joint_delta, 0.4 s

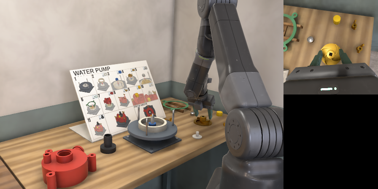R joints 55 52 93 -60 22 -85, 321 -552 38, -5 -49 -87, -99 11 0, 56. Torso joints 441. Base. Camera 36 652 484, 43 -86 -28, -89 -46 1

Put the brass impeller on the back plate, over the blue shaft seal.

R503509503472492527468
